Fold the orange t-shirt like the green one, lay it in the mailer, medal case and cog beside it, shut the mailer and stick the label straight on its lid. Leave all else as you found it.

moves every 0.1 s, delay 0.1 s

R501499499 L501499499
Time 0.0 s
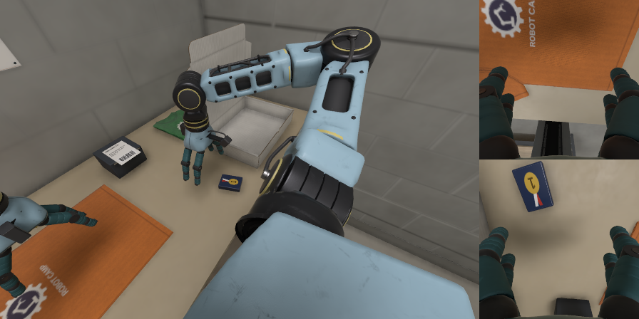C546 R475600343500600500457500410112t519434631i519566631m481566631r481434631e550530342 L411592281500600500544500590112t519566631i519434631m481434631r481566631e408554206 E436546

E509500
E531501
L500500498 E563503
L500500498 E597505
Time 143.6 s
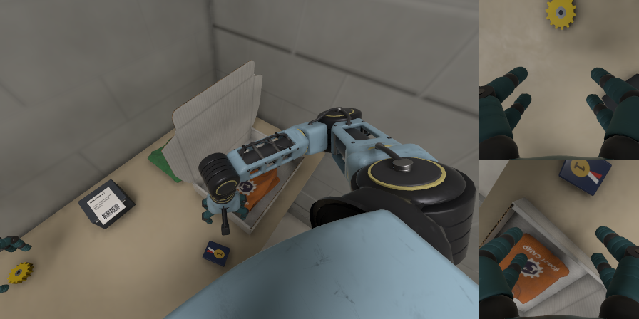C554 R489635295500600501400500492083t518450631i519550631m481550632r481450631e558581327 L354633262501600500488500599071t518544631i519456631m481456631r481544631e381553195 E466554

R493504475499515501500 L479514498500475501500e499503515
R493504476499515500500t500498500i500502500m500502500r500498500 L480515498500476501500
R494505477499514500500 L481516499500477501500
R494506479500513500500i500502500m500502500r500498500 L482516499500478501500
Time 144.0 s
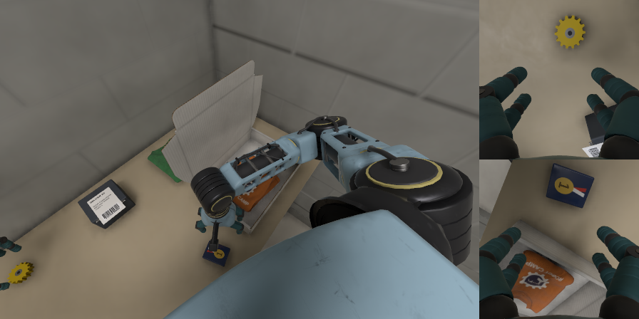C554 R487636288500600500400500509087t518448631i519551631m481551632r481449631e552586325 L347637262501600500462501593072t518544631i519456631m481456631r481544631e380554199 E466554

R495509480500511500500 L484516499500480501500
R495513482500510501500t500499500 L485516499501481501500m500499500
R496516484500509501500 L486515499501483501500
R496518485500509501500i500501500r500499500 L487515499500484501500
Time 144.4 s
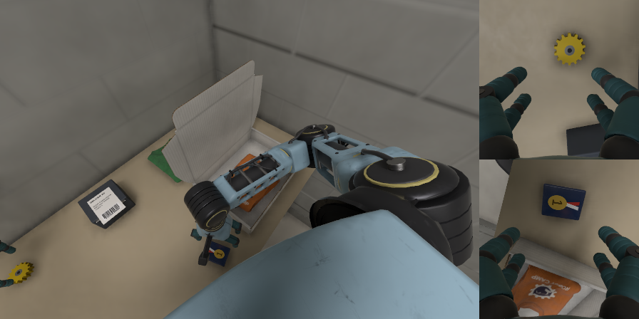C554 R485639282500600500402500521089t518447631i519553631m481553632r481447631e549590322 L341643262500600500443500582072t518544631i519456631m481456631r481544631e381557204 E466554

R497519486500508500500 L489513500500486501500
R497519488500507500500t500499500 L491513499500487500500
R497519489500506500500 L491511499500488500500
R498518490500506501500 L492511499500489500500
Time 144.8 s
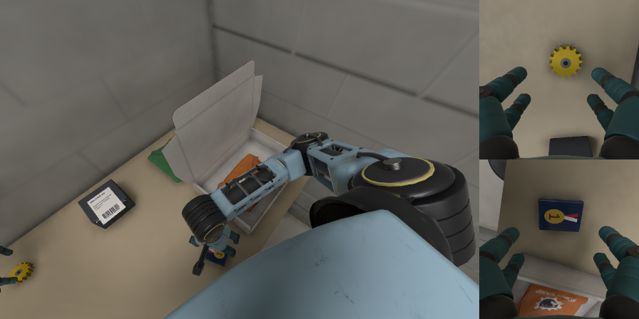C554 R483645278500600500404500529090t518447631i519553631m481553632r481447631e547594319 L337647261501600500431500573072t518544631i519456631m481456631r481544631e381560208 E466554

R498517490500505501500 L492510500500489501500
R499515491500505501500 L494509500500491501500
L496506500500493501500
R500506496
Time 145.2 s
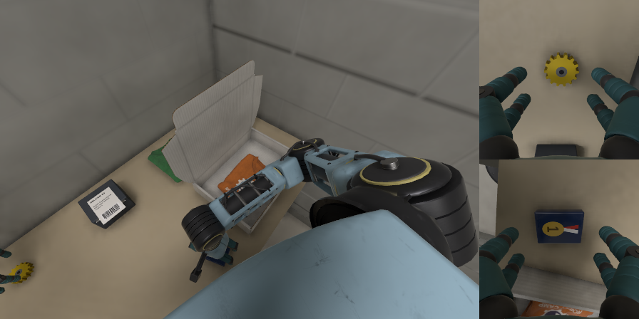C554 R482650275500600500406500534091t518446631i519553631m481553632r481447631e546597317 L335651261501600500424500564072t518544631i519456631m481455631r481544631e382563211 E466554

hold
hold
hold
hold
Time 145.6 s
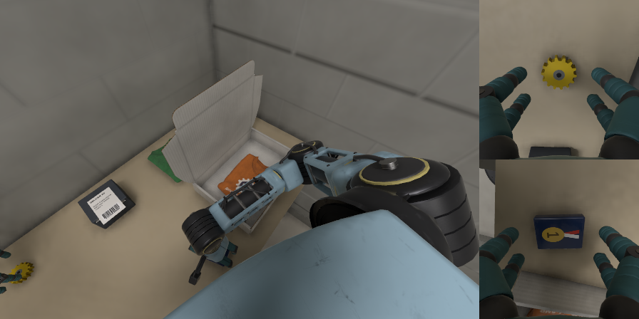C554 R482651274500600500406500535091t518446631i519553631m481553632r481447631e546597317 L334651262500600500422500563072t518544631i519456631m481455631r481544631e382563212 E466554

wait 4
R501502500 L502500500
R501504500i500499500r500501500 L502503500
R501507500i500501500r500499500 L502506500
R501510500i500499500r500501500 L502509499t500499500i500502500m500502500r500498500
R501513500t500504501i500494501m500495501r500506501 L502512499i500501500m500501500r500499500
